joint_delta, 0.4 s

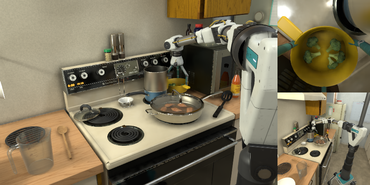R joints 94 89 -113 58 97 -72 1, 298 -883 61, -1 -7 -100, 85 -53 3, 143, tips 0 -76 200, 67 40 200, -68 40 200. Torso joints 482. Base. Camera 201 616 601, 22 -90 -37, -97 -22 -4

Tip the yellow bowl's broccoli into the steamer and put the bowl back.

R584527615521395343509485t500521502i469483502m532483502 B500500500
